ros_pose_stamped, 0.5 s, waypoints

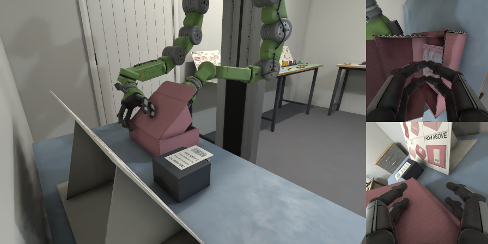R 673 17 907, 41 77 -48, 57 -63 -53, 79, tips 18 -47 147, 18 47 147, -18 47 147, -18 -48 147. L 519 25 903, 82 -14 -56, -55 10 -83, 0, tips 18 6 146, 18 -7 146, -18 -6 146, -18 7 146. Base. Camera 1073 623 1169, -68 -64 -36, -68 73 -2
right_pose: {position: {x: 0.6729, y: 0.0173, z: 0.9072}, orientation: {x: -0.841, y: -0.185, z: -0.329, w: 0.388}}
right_gripper: {position: 0.0787}
right_thumb: {thumb_x: 0.0184, thumb_y: -0.0475, thumb_z: 0.1470}
right_index: {index_x: 0.0184, index_y: 0.0472, index_z: 0.1466}
right_middle: {middle_x: -0.0184, middle_y: 0.0472, middle_z: 0.1467}
right_ring: {ring_x: -0.0184, ring_y: -0.0483, ring_z: 0.1465}
left_pose: {position: {x: 0.5189, y: 0.0253, z: 0.9031}, orientation: {x: -0.567, y: 0.677, z: -0.358, w: 0.302}}
left_gripper: {position: 0.0000}
left_thumb: {thumb_x: 0.0184, thumb_y: 0.0063, thumb_z: 0.1461}
left_index: {index_x: 0.0184, index_y: -0.0068, index_z: 0.1458}
left_middle: {middle_x: -0.0184, middle_y: -0.0064, middle_z: 0.1457}
left_ring: {ring_x: -0.0184, ring_y: 0.0066, ring_z: 0.1460}
base: {forward: 0.0000, left: 0.0000, turn_left: 0.000}

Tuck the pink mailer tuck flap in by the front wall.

right_pose: {position: {x: 0.6719, y: 0.0170, z: 0.9042}, orientation: {x: -0.842, y: -0.188, z: -0.330, w: 0.384}}
right_thumb: {thumb_x: 0.0184, thumb_y: -0.0477, thumb_z: 0.1470}
right_index: {index_x: 0.0184, index_y: 0.0469, index_z: 0.1466}
right_middle: {middle_x: -0.0184, middle_y: 0.0469, middle_z: 0.1467}
right_ring: {ring_x: -0.0184, ring_y: -0.0423, ring_z: 0.1465}
left_pose: {position: {x: 0.4821, y: 0.0344, z: 0.9320}, orientation: {x: -0.572, y: 0.684, z: -0.346, w: 0.292}}
left_thumb: {thumb_x: 0.0184, thumb_y: 0.0039, thumb_z: 0.1451}
left_index: {index_x: 0.0184, index_y: -0.0036, index_z: 0.1443}
left_middle: {middle_x: -0.0184, middle_y: -0.0031, middle_z: 0.1445}
left_ring: {ring_x: -0.0184, ring_y: 0.0022, ring_z: 0.1444}
